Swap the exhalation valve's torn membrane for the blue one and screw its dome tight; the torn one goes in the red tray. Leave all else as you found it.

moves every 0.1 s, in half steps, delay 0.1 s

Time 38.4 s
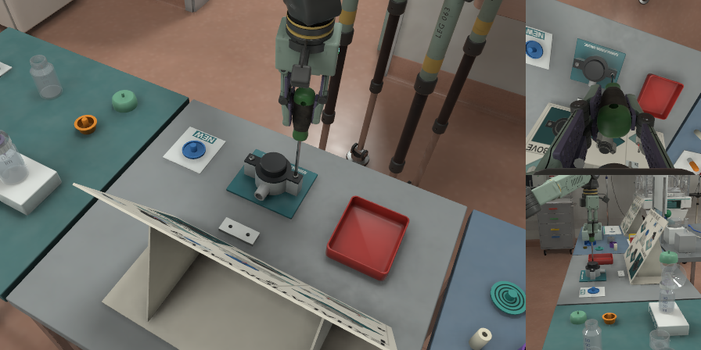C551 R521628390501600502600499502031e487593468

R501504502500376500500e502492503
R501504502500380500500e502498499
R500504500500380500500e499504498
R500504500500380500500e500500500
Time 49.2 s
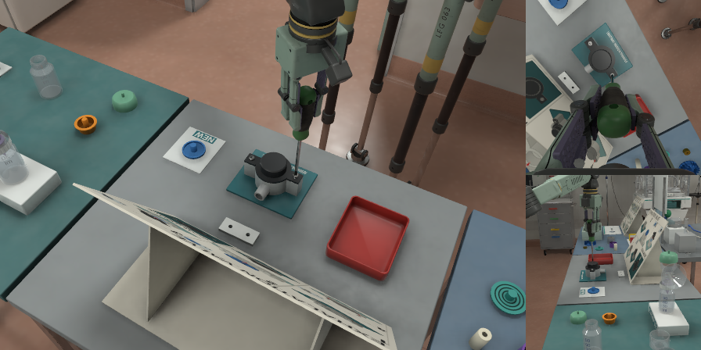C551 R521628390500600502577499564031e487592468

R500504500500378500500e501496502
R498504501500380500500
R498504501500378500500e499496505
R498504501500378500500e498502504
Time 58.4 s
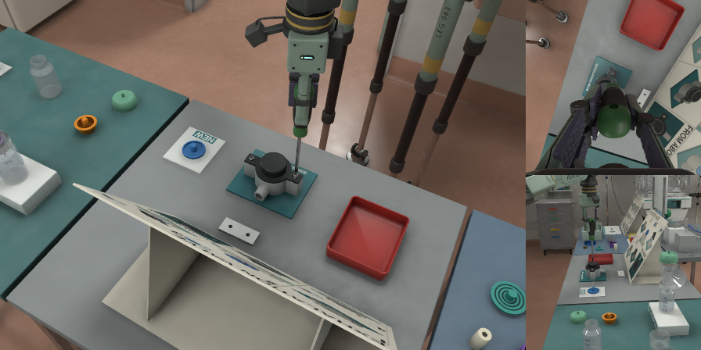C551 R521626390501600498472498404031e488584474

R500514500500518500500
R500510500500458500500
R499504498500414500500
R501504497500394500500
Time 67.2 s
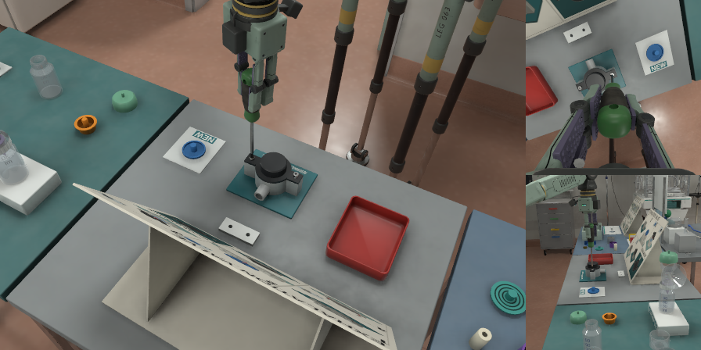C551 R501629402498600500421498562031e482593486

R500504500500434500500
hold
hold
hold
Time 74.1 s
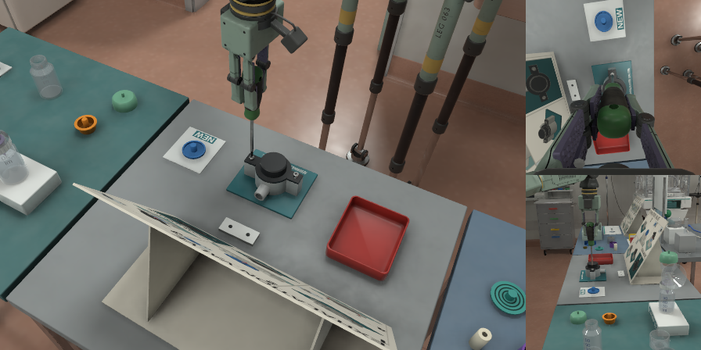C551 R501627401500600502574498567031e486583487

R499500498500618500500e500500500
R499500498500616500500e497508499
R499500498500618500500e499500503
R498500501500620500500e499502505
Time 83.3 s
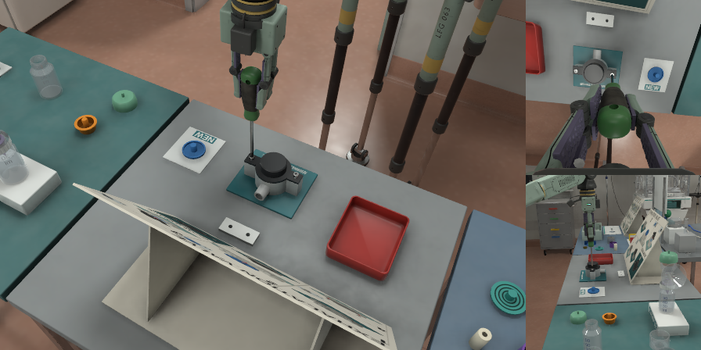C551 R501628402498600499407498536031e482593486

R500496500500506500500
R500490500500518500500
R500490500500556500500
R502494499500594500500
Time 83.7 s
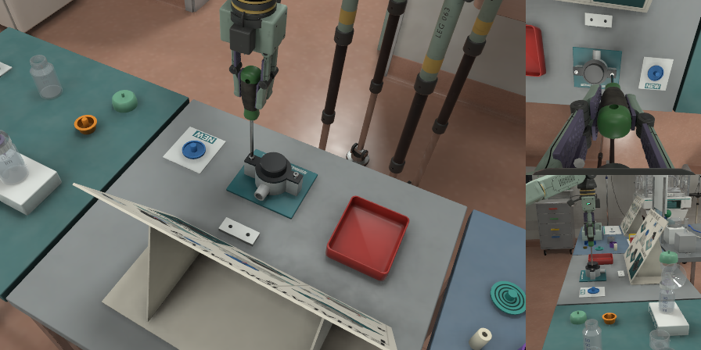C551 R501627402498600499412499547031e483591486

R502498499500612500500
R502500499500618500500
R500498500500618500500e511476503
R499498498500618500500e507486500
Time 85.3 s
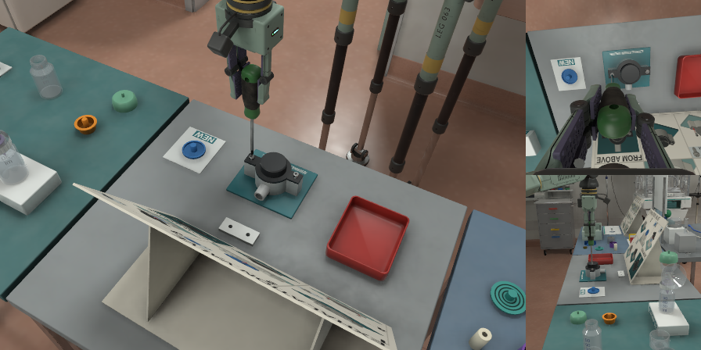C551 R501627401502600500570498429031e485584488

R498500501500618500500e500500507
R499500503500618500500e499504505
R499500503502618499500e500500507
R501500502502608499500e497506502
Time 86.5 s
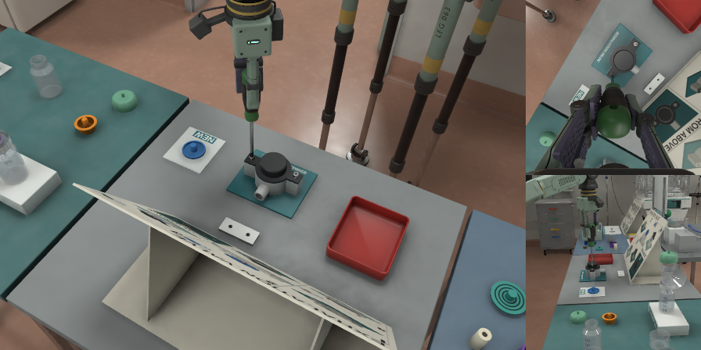C551 R501628401502600499537498407031e482593486

R500504500500378500500
R500504500502378499500e502498496
R500504500502378499500
R501504502500380500500e503492498
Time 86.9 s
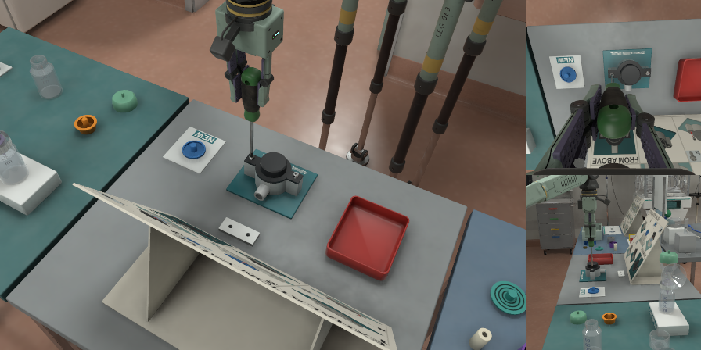C551 R501628401502600501595498470031e482594484

R501504502500380500500e502496499
R501504502500378500500e502496499
R500504500500380500500e501498497
R500504500500380500500e501494502
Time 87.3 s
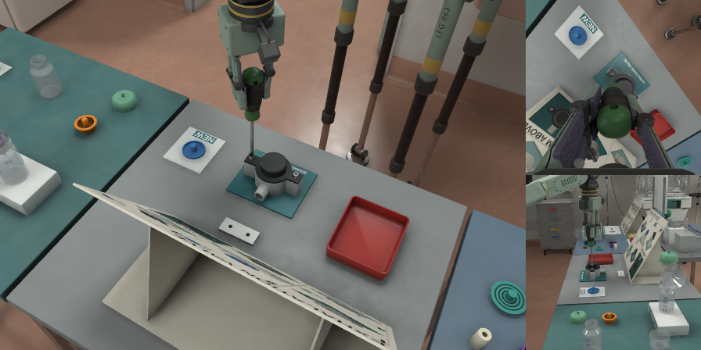C551 R501628401501600502584498554031e482592484

R501504502500380500500e499500503
R501504502500378500500e498504501
R500504500500380500500e500498504
R498504501500380500500
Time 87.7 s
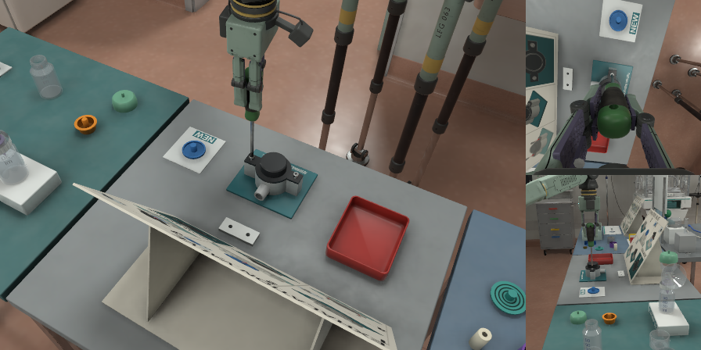C551 R501628401499600502522499598031e482592485

R498504501500380500500e499502505
R498504501500378500500e498504504
R498504501500380500500e500498507
R497504499500388500500e499502505
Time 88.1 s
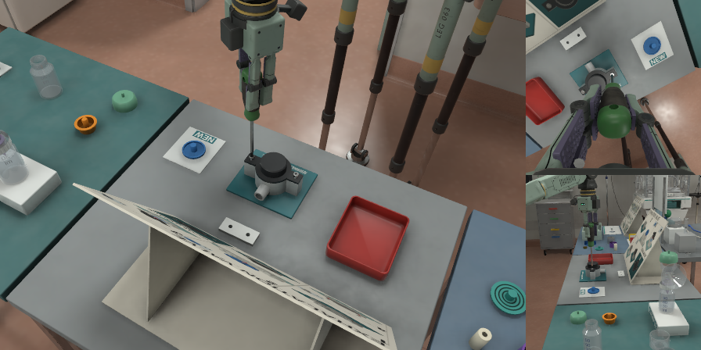C551 R501628402498600500439499579031e482593486

R499504498500430500500
hold
R500504500
hold
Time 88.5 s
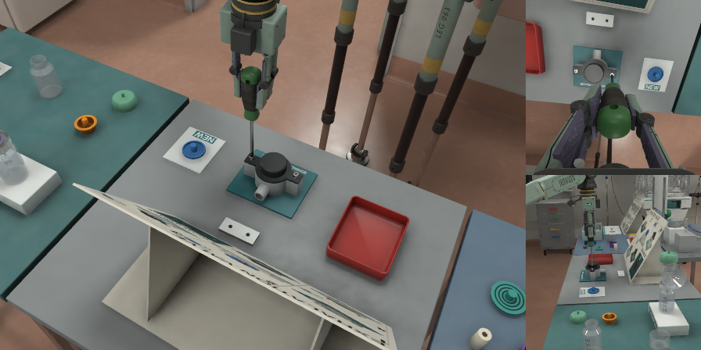C551 R501628402498600499407498537031e482593486

hold
R500496500500504500500
R500490500500518500500
R500490500500556500500
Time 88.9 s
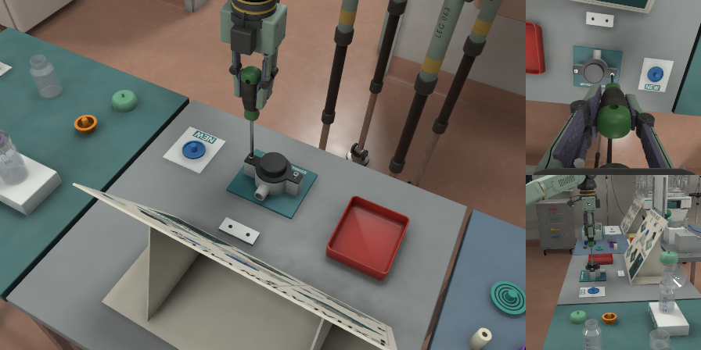C551 R501627402498600499408498539031e482592486

R500496500500594500500
R502498499500614500500
R502498499500620500500e519454507
R502498499500616500500e511476503
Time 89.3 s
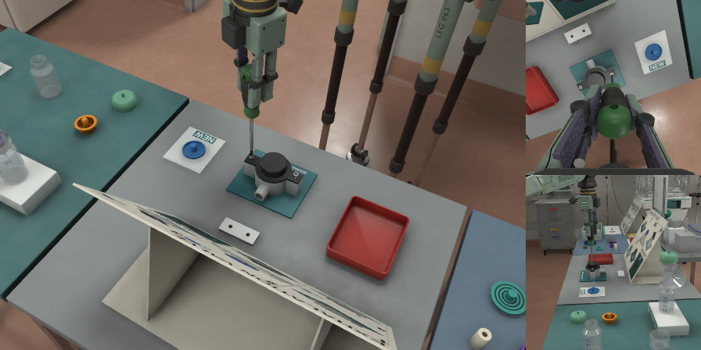C551 R501627401498600501454498589031e485584487

R500498500500618500500e506490499
R499502498499618498500e500502496
R501500497500616500500e502496499
R502500499500616500500e499502498
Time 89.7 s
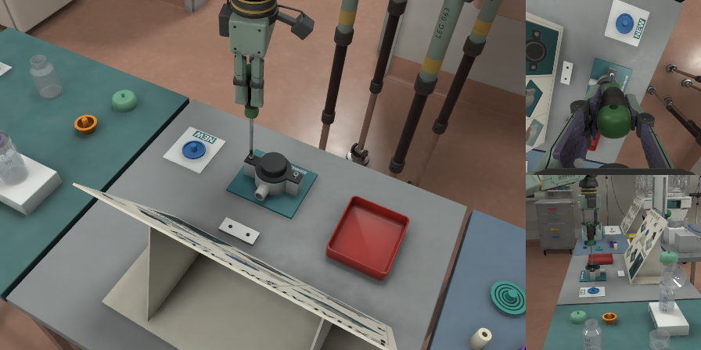C551 R501627401499600502539498592031e486583487

R500498500500618500500e500500500
R499498498500616500500e497506499
R499500498500616500500e501498502
R499500498500618500500e498504504
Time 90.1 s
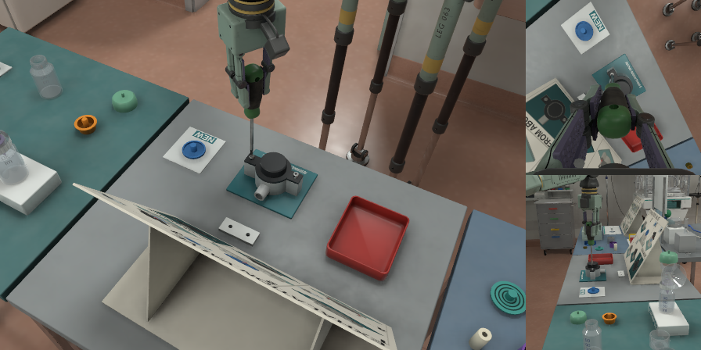C551 R501626401501600502595498530031e486583487

R498498501500620500500e499502505
R498500501500618500500e497504507
R498500501500616500500e500498507
R499500498500616500500e499500505
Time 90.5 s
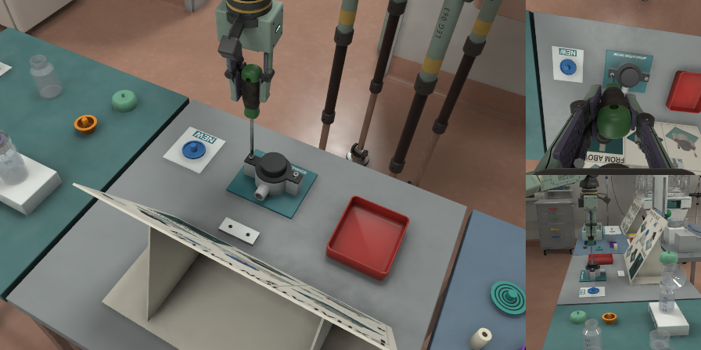C551 R501626401502600501589499455031e485584488

R498500501500618500500e498504504
R498500501500618500500e500500507
R499500503500618500500e498504504
R501498502502618499500e500498504
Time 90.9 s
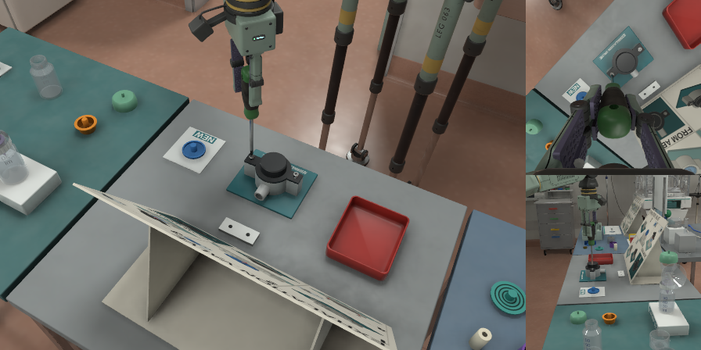C551 R500627401502600498511498401031e485584489

R500500500502608499500e498504504
R500508500500570500500
R500514500500520500500
R500510500500456500500e490526495
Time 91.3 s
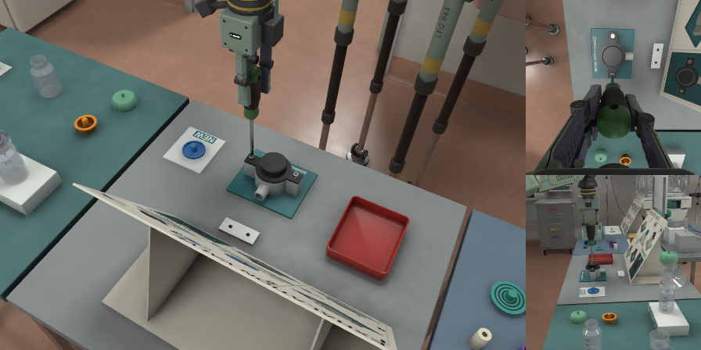C551 R501628401501600498451498413031e485585490

R500504500500406500500e487534489
R501504497500384500500
R499504498499380498500
R500504500499378498500
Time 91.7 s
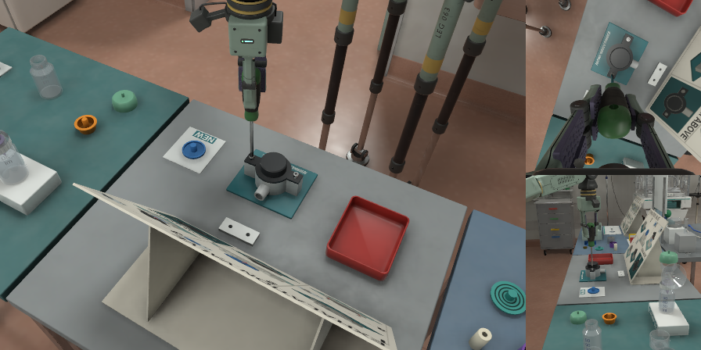C551 R501628401501600499516499401031e482592487

R502504499500380500500e498508492
R502504499500380500500
R502504499500380500500e503492498
R500504500500378500500
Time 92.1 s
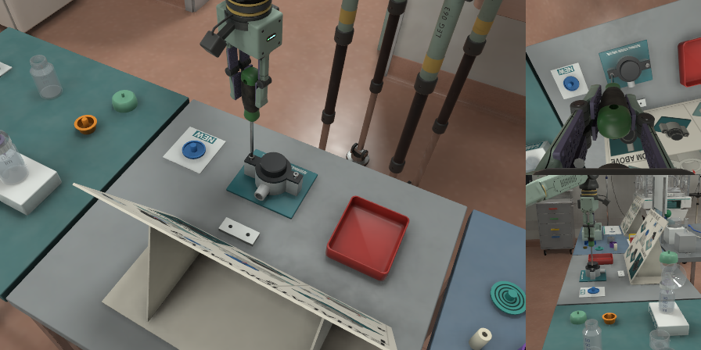C551 R501628401502600500580499440031e482594485

R501504502500380500500e501500497
R501504502500378500500e501498497
R501504502500380500500e503492501
R500504500500380500500e502496499
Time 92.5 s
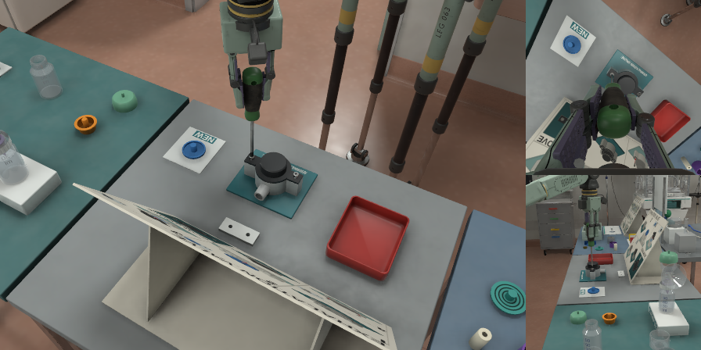C551 R501628401501600502594499534031e482592485

R500504500500378500500e501502497
R500504500501380502500e500500500
R501504502500378500500e497506499
R499504503500380500500e500498507
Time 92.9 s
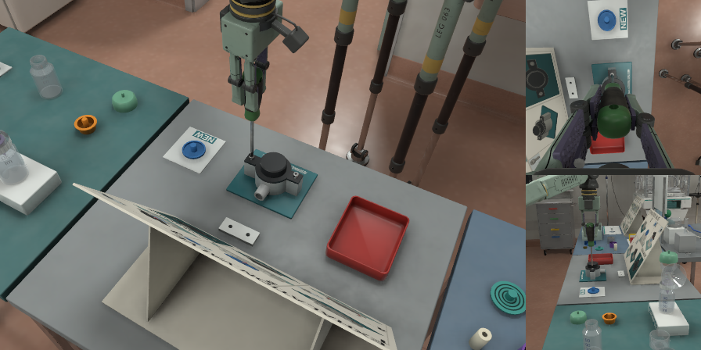C551 R501628401499600502533498594031e482593484

R498504501500378500500
R498504501500378500500e499500505
R497504499500382500500e499498505
R498504501500380500500e498502508
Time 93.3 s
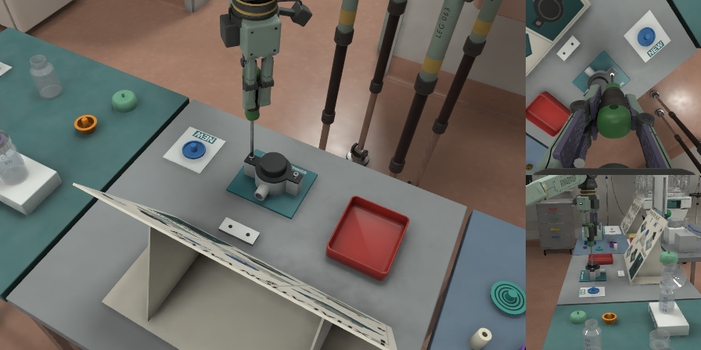C551 R501628402498600500448498586031e482592486

R498504501500386500500e498504508
R500504500500428500500
R500504500500472500500
hold
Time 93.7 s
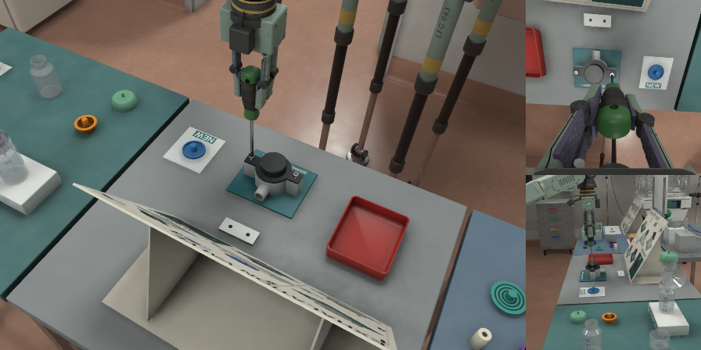C551 R501628402498600499407498537031e482593486

hold
R499496498500506500500
R499490498500518500500
R502490499500556500500
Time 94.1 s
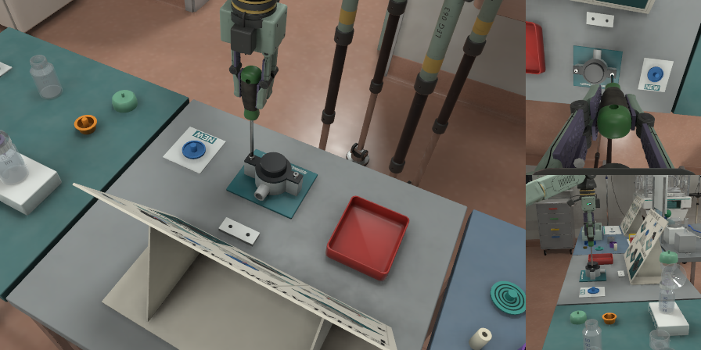C551 R501627401498600499408498539031e482592486

R501494502500596500500e515460510
R500498500500612500500
R500498500500618500500
R502500499500620500500e506484499
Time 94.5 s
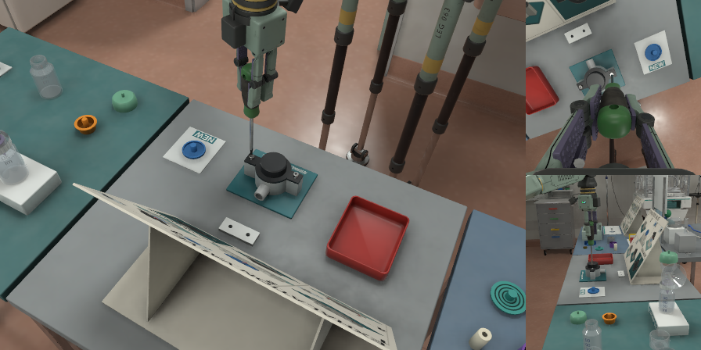C551 R501626401498600501454498589031e485584488

R502500499500620500500
R501500497500616500500e500502496
R499498498500618500500e501500497
R500500500500616500500e499504498
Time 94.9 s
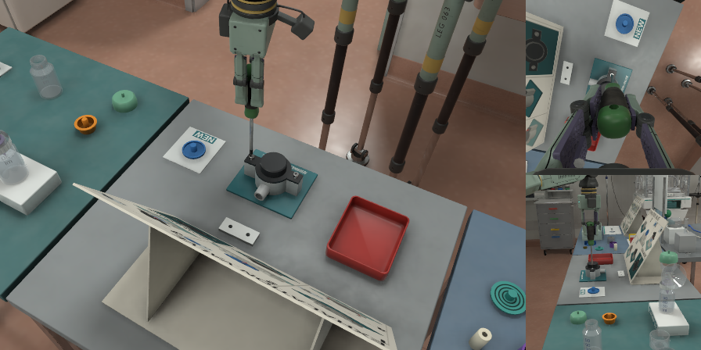C551 R501626401499600502529498596031e486583487

R500500500500618500500e501498502
R499500498500616500500e498504501
R499498498500620500500e498502501
R499500498500618500500e497506502
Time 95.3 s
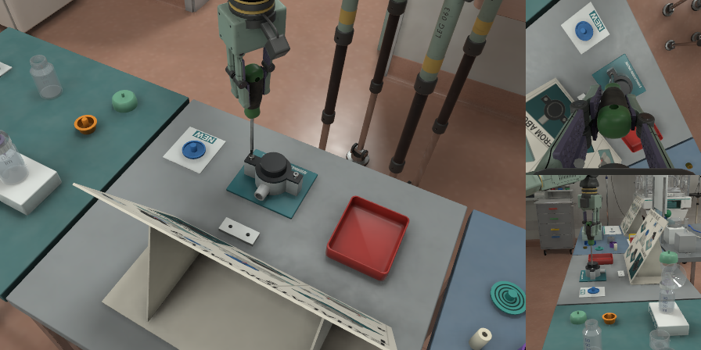C551 R501626401501600502596498530031e486583487

R500500500500618500500e500498507
R498500501500618500500e500500507
R498498501500618500500e497506507
R498500501500618500500e499502505
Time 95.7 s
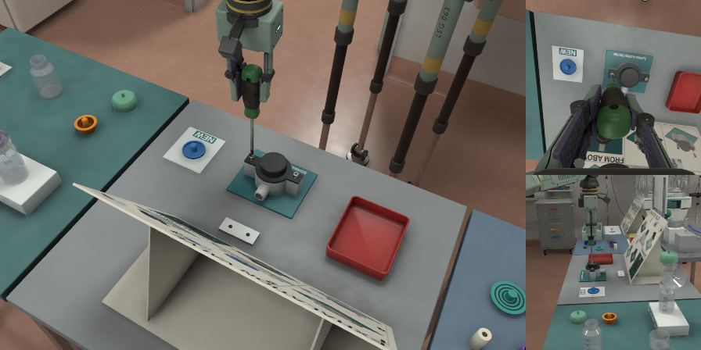C551 R501626401502600501584499446031e485584488

R498500501500618500500e496506505
R498498501500616500500e499500505
R498500501500620500500e498502504
R501500502502620499500e499502503
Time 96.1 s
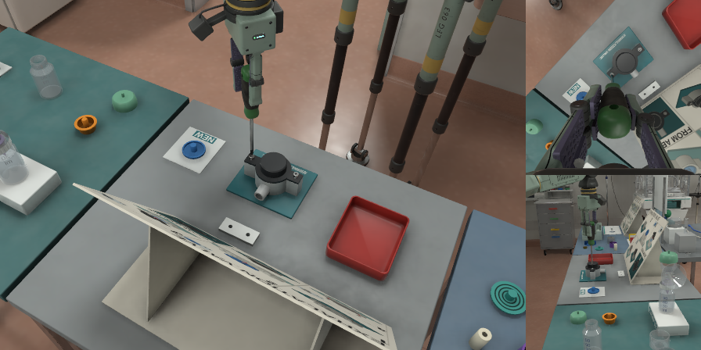C551 R500626401502600498512498401031e485584489

R501502502502610499500e498504501
R500506500500568500500
R500512500500518500500
R500510500500460500500
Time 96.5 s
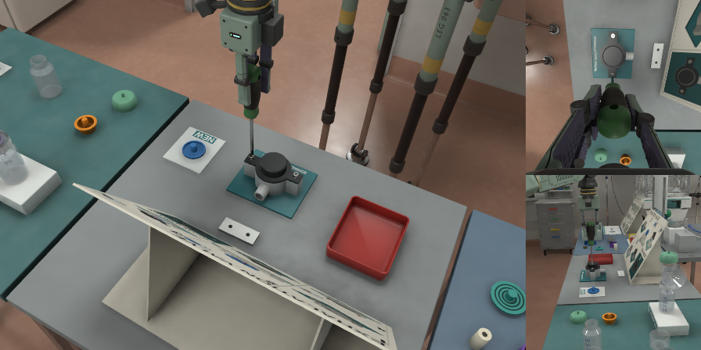C551 R500627401501600498452498412031e485585490

R502504499500414500500
R501504497500392500500
R499504498500388500500
R500504500499386498500
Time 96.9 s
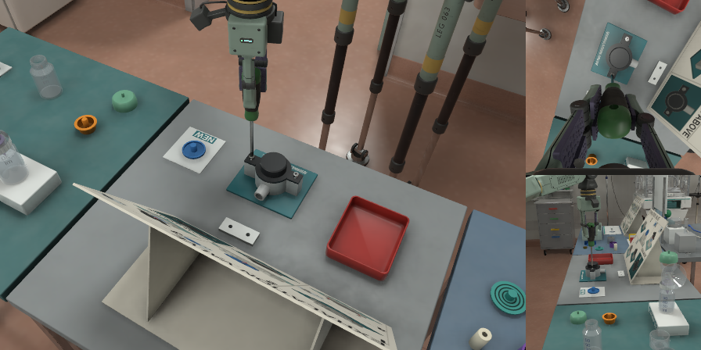C551 R501628401501600499510499401031e482591487

R500504500500386500500e494522487
R502504499500386500500e501500495
R502504499500388500500e502496496
R502504499500388500500e503492498
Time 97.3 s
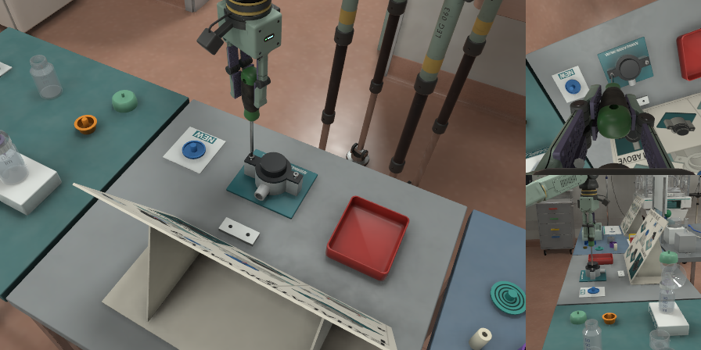C551 R501628401502600500580498440031e482593485

R500504500502386499500
R500504500500390500500e501498497
R501504502500390500500
R501504502500386500500e502496499
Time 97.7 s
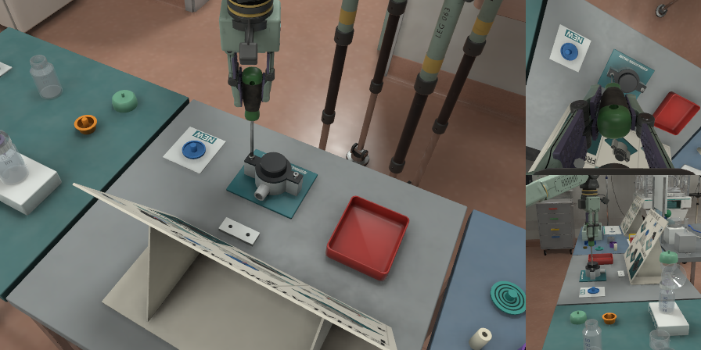C551 R501628401501600502598498517031e482593484

R500504500500384500500e502496499
R500504500500388500500e500500500
R501504502500388500500e501496502
R501504502500386500500
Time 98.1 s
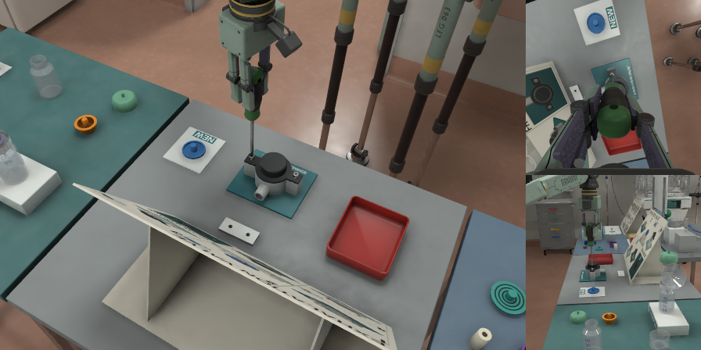C551 R501628401500600502554498584031e483592484

R498504501500386500500e498504504
R498504501500386500500e499500503
R498504501500386500500e498504504
R498504501500388500500e500498507
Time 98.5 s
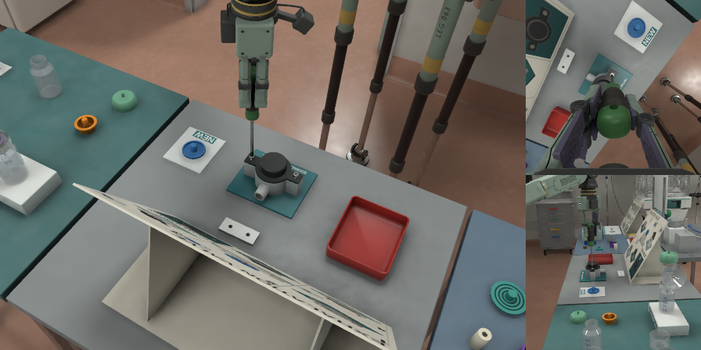C551 R501628401498600501484499599031e482592485

R498504501500396500500
R500504500500432500500
hold
hold
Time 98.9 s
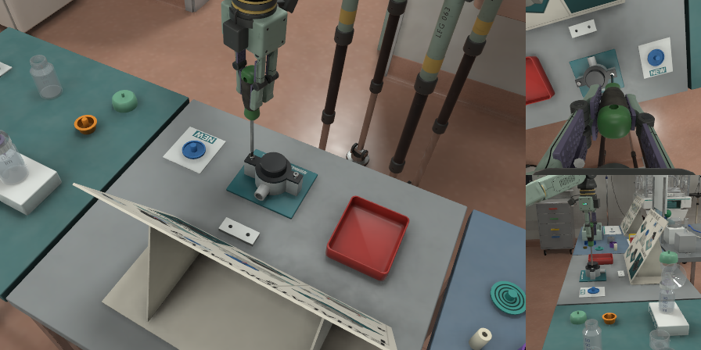C551 R501628402498600500424499565031e482594485

R500504500500498500500
hold
hold
R500494500
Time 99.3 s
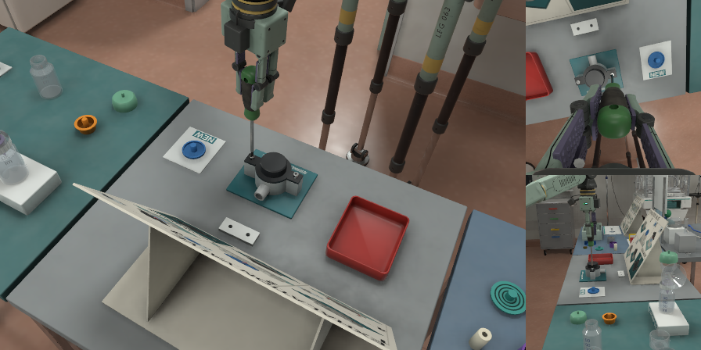C551 R501628402498600500424499565031e482594485

R500484500
R501476502497498502500
R496476500493496504500
R471486487491496505500
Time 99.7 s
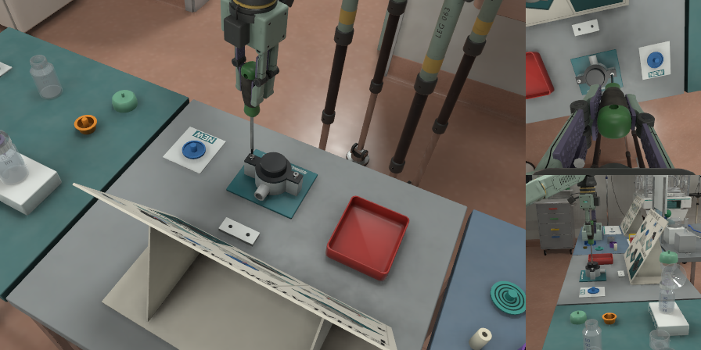C551 R501624402497600498423499564031e482592486

R447498471490494506500
R426508456488494507500
R413512445486492508500
R410514444486492508500
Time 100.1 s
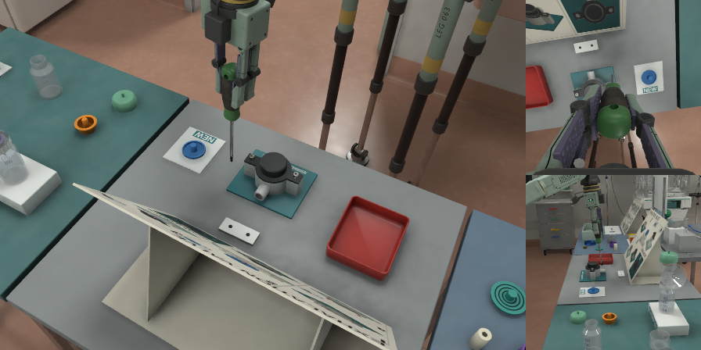C551 R489624395493599490420500560031e482595484

R409514443485492509500
R410514444485494509500
R409514443486494511500
R408514441484492512500
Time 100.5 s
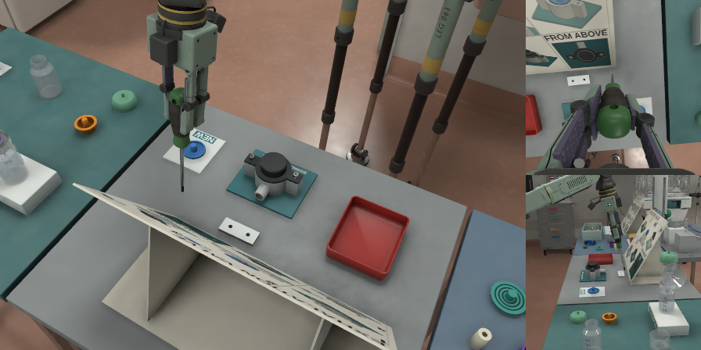C551 R469627383489597480417502556031e482598479

R408514441484492512500
R409514443486492511500
R414516442486494511500
R426532444486494511500
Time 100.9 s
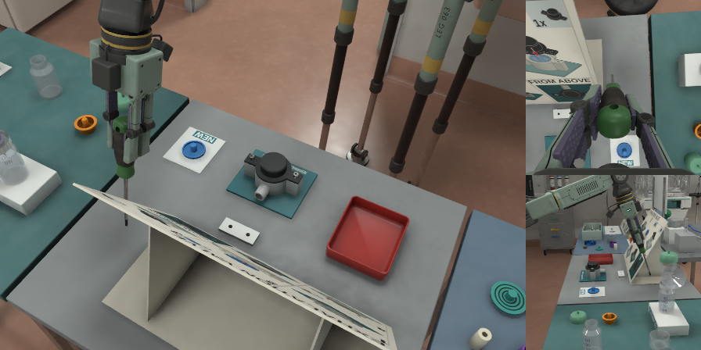C551 R450630370484594470414501551031e483602470

R444548450489494509504
R465552458492496507500
R481548469494498506500
R490536480
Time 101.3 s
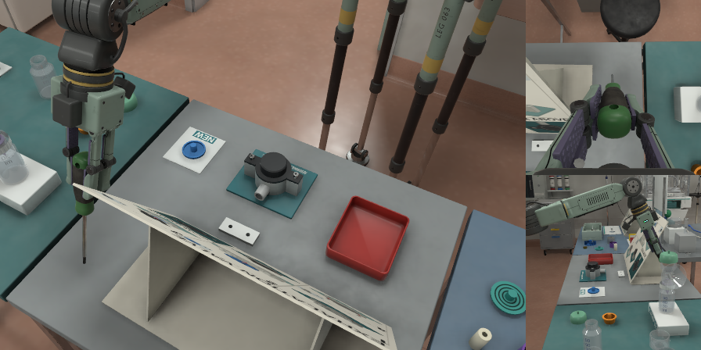C551 R439640360480591463412500548031e485608464

R494530490
R504522502502500499500
R510520517503500498500
R518532534507500496500
